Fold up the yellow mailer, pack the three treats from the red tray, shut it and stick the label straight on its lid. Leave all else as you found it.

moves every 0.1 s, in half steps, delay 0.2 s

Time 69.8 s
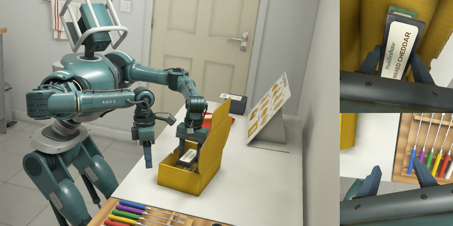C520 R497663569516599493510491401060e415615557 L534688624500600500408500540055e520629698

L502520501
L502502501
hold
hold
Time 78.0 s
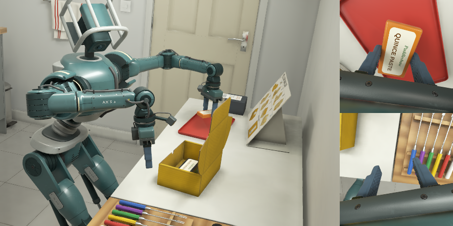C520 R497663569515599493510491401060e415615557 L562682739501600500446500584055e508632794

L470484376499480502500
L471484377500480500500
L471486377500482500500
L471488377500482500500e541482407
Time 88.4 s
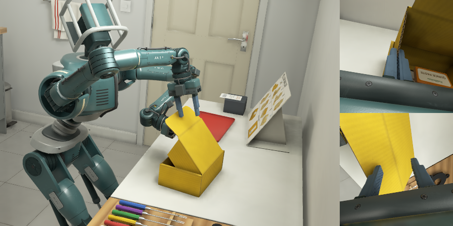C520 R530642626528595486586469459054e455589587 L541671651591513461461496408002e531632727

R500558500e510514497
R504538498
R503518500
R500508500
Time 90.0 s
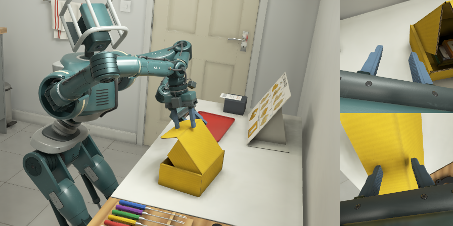C520 R528653627528595487586469459055e457592585 L548670668573548451434531431050e525612759

L529498483541540521500e487460484
L527500482539540520500e491456464
L524502480537540521500e504478456
L519504477536542522500e520516458
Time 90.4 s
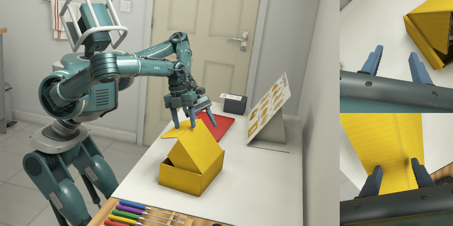C520 R528653627528595487586470459055e456592585 L555670665549574453413536466050e520603761

L512508472534546524500e528538449
L507514469532550527500e529540435
L500516461527554528500
L497518456521554529500
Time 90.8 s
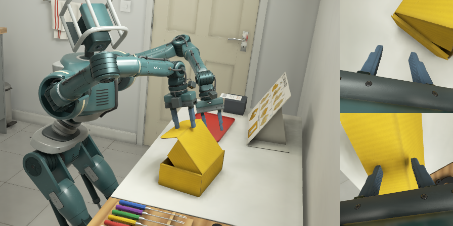C520 R528653627528595487586470459055e456592585 L559671660521591464403524504050e524604751

L494524457514542525500
L492532463507526515500
L493536475503512507500
L498538489
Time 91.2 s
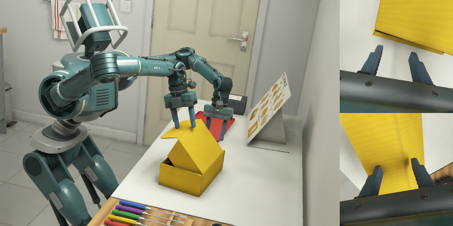C520 R528653627528595487586470459055e457592585 L558676651491596475408502539050e528614733

R510514492 L501528496e500504493
R521530488 Le500498497
R525544486 L500504500501500498500
R524550487
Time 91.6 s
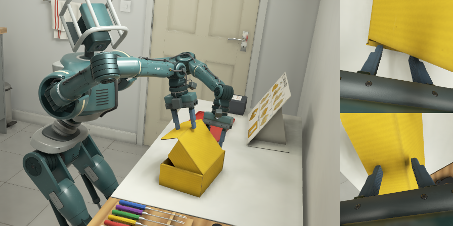C520 R529655627527595487586470459055e457592585 L557682649489596476409500542050e529618727

R513550492
R501550498
R490548503
R484548506e504506498
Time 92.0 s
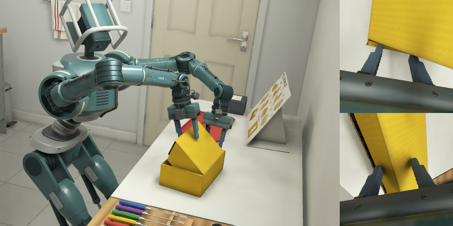C520 R532664625527595487586470459055e460597585 L557682649489597476409500542050e529618727

R485540504500502500500
R493522500
hold
hold
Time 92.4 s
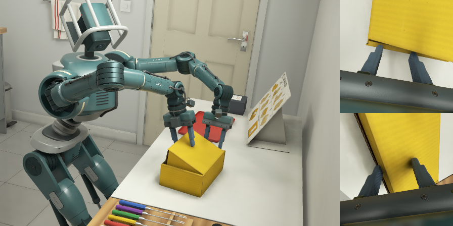C520 R529672627528595487586469459056e461598584 L557682649489597476409500542050e529618727

R500506497500500503514
R490520500505500511500
R481536503509500519500
R483544503509500519500
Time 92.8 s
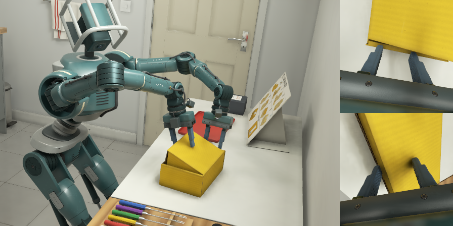C520 R529673627527595487586470459063e462599584 L557682649489597476409500542050e529618727

R489540502507500515500
R494524501
hold
R498502499500500503500
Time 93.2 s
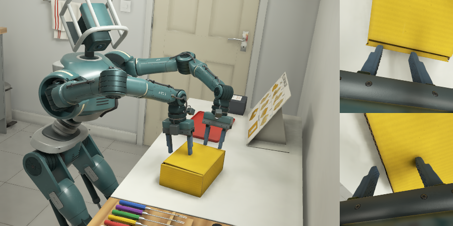C520 R526681628517598492589482458070e464604583 L557682649489597476409500542050e529618727

hold
hold
R501464498 L506474523500498497500
R501426491e480468501 L512448550500496493500
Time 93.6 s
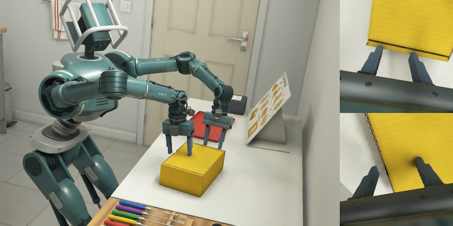C520 R526681628516598493589483458070e464604583 L557682649489597476409500542050e529618727

R507424466502500504500e472474490 L516452582499496487500
R510450436504500508500 L515478604499496484500
R514476417505500511500 L518494617498494482500e480480623
R515490413505500511500 L516494624498494479500e470484623
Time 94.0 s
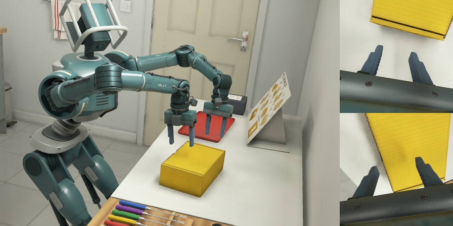C520 R526669623513599494590485458070e461600582 L560674662496597475408507540050e528612738

R514494410503500510500 L515494628498496479500e462496620
R515498408503500510500 L517498626498496482500e455510617
R515500408505500511500 L517498626498494482500e448520613
R512500416505500511500 L515498625498494482500e443532606
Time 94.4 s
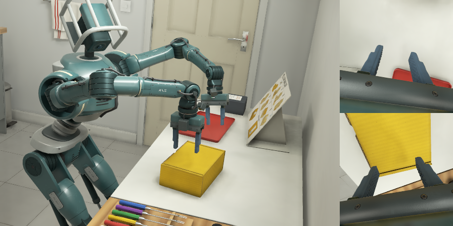C520 R530666603506600497591494458070e457604577 L563672689513596473409522536050e522610765

R508500447 L515498625499494480500e434540601
L515500628499496480500e427548593
L515498625498496482500e425556582
L517498626498494482500e418560575
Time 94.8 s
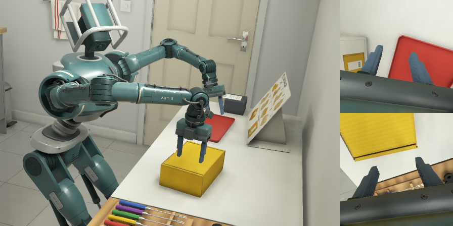C520 R532666589500600501591501458070e458608575 L567672716528592473412536532050e509616789

L517498626498494479500
L515498625498496479500
L514496627499494480500
L515498625498494482500
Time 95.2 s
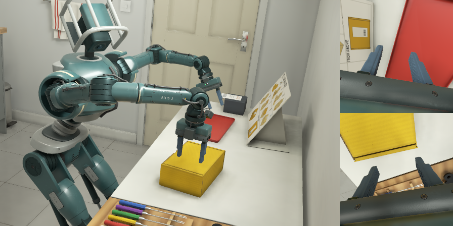C520 R532666589500600500591500458070e458608575 L571671747545585472419552527050e487634808

L517498626497494481500
L517496626498494479500e447552509
L515496625498494479500e452546506
L514496622498494479500e463540501
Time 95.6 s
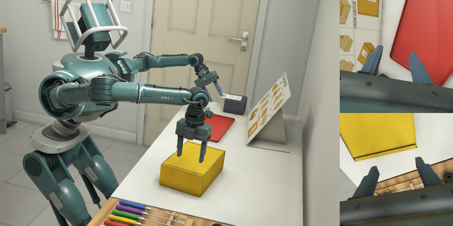C520 R532666589500600500591500458070e458608575 L573670772556578472425562523050e476643812

L515496625499494480500e474532499
L515494625498496479500e485524497
L515494625498494479500e492518497
L514494627498494479500e505512496
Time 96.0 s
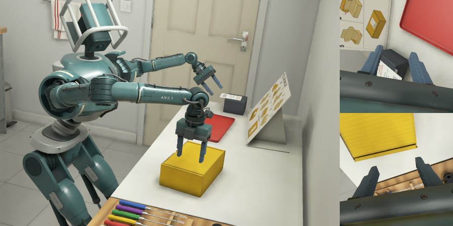C520 R532666589500600500591500458070e458608575 L576669799568568474435573519050e468652812

L514494627500494478500
L515492618499494480500
L510496573499496487500
L503498524
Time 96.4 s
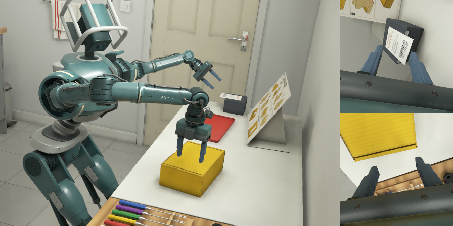C520 R532666589500600500591500458070e458608575 L579668827579556475446583515050e468655812

hold
hold
R500500500500500500460 L500526493496500488485
R500500500500500500460 L499552484493500475500
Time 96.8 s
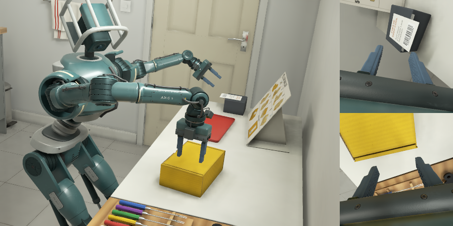C520 R532666589500600500591500458070e458608575 L580668833582553476449585515050e471654811

R500500500500500500460 L501562481492498473500e476580476
R500500500500500500460 L509552480492498473500e489574470
R500500500500500500460 L521538481495500482500
R500500500 L532522486499500492500
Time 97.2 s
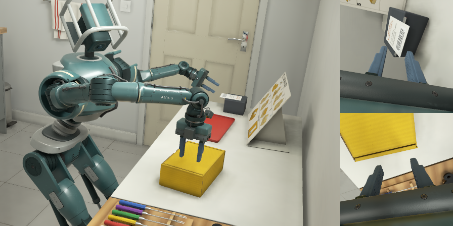C520 R532666589500600500591500458048e458608575 L580678830589537474464593510035e467665809

L538508488
L536504491
L523502494
hold
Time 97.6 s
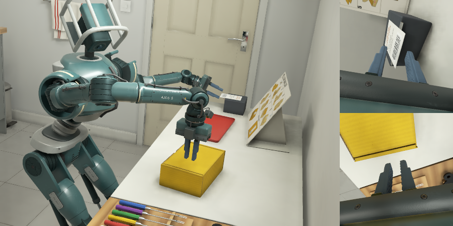C520 R532666589500600500591500458012e458608575 L587682826591531474470595509035e471670805

hold
hold
L500498500500500500465
hold
hold
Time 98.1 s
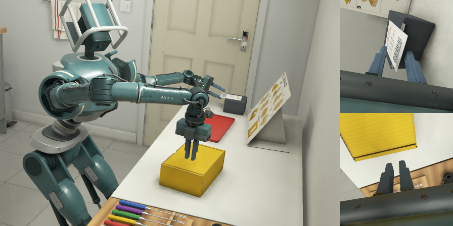C520 R532666589500600500591500458012e458608575 L589683826591531474470595509035e474669805

hold
hold
hold
L499498502
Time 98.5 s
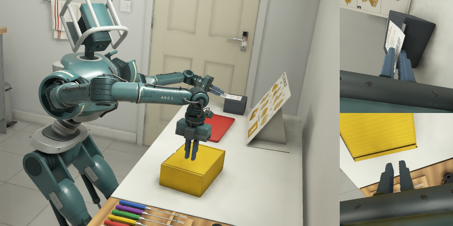C520 R532666589500600500591500458012e458608575 L589683826591531474470595509004e473669805

L494482501500500497500e491492506
L492456501497500493500e484482513
L488424496497500493500e477474518
L487408481
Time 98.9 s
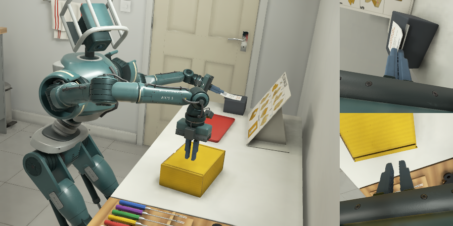C520 R532666589500600500591500458012e458608575 L589679826592529474472596508000e473669805

L483424444500502497500
L477452408
L473478388500502500500
L473488381e456500503
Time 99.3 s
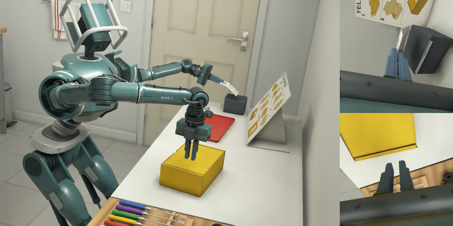C520 R532666589500600500591500458012e458608575 L585663818593526473475597507000e467664809

L476492378
L477494376497504500500e477486506
L477494376e492490504
L478496377499504502500e504500501
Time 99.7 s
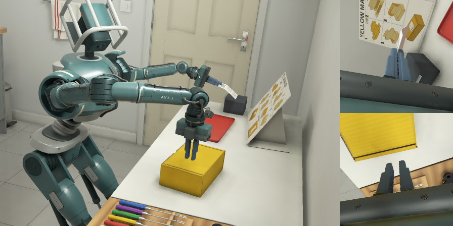C520 R532666589500600500591500458012e458608575 L580659792593526473475597508000e457663810

L480496376500504500500e518512495
L481496377500504500500e531518490
L483498378500504500500e542500495
L482498380e551466507
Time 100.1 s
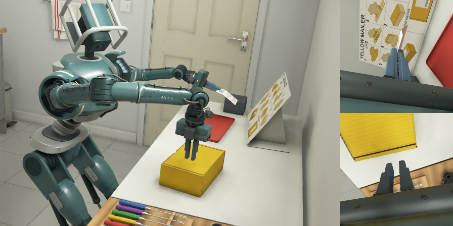C520 R532666589500600500591500458012e458608575 L575658765592526470476597508000e457663811

L482502380502504501500e565438511
L480504379e586406506
L481504381500502500500e604378495
L477504384500504500500e617364469
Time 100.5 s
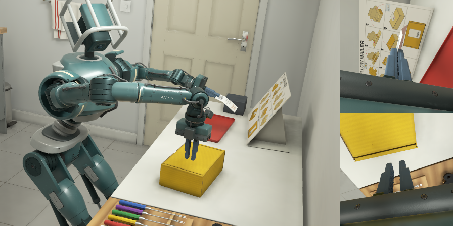C520 R532666589500600500591500458012e458608575 L571658738591526467476597510000e469657811

L472504380e625380443
L470504376498504499500e626418417
L464506367e628458397
L460504372500504500500e614476382
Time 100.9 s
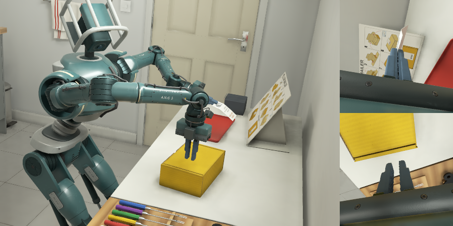C520 R532666589500600500591500458012e458608575 L565659713590526465476597510000e493630805

L458504378500504500500e598476378
L459502381500504500500e582476362
L459502381e568482355
L458502383500502500500e550492355
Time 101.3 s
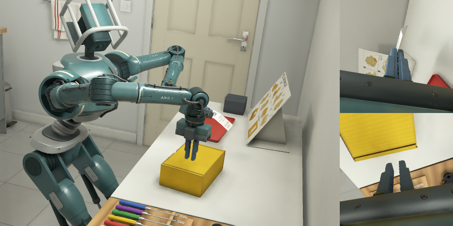C520 R532666589500600500591500458012e458608575 L556660686589525462477597510000e518623780

L455500383500504500500e532500356
L454500385e518502363
L453500382e502494357
R502498504 L452504383501502498500e490496364
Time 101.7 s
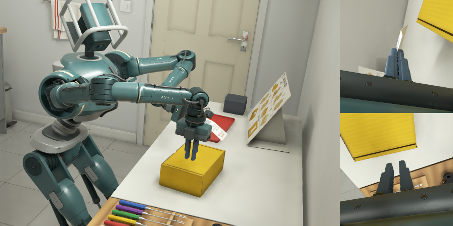C520 R532666589500600500591500458012e458607575 L547660660588526461476597510000e529621749

R514494522 L453510389e483510378
R529488542 L456518399e475522390
R537486552 L458520403e467522397
R534488549 L460522411
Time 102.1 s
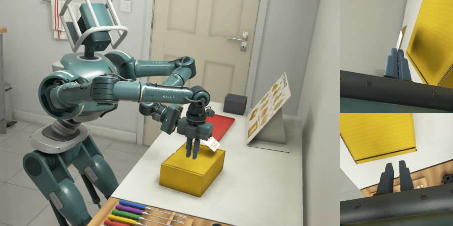C520 R534665592500600500591500458012e459607577 L537662636588526461477597511000e528621719

R521492529 L473514444
hold
L500500500
R500500500
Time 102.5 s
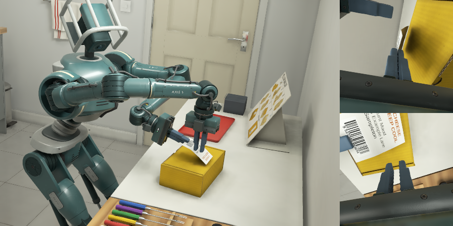C520 R540663600500600500591500458012e466607584 L531666620588526461476597511000e521626701

hold
hold
hold
L502500501
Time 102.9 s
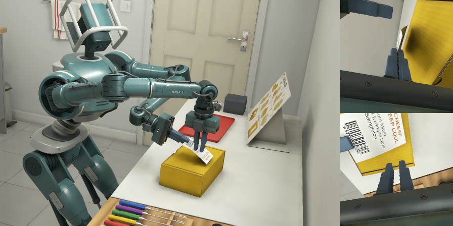C520 R540663600500600500591500458012e466607584 L531666621588526460476597511000e521626701

hold
hold
hold
L492518501498502499500
R501504506 L484534501498502496500
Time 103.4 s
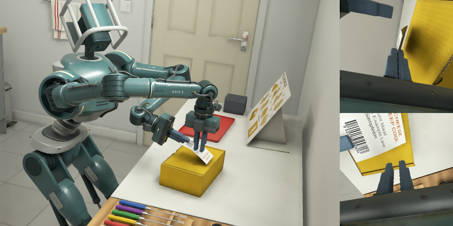C520 R540663600500600500591500458012e466607584 L531666621588526460477597511000e522626701

R517524531 L481540499497502493500
R532546559 L484536501497500493500
R531556556498500496500e533516533 L487532505496500495500
R518554537 L488526506496500495500
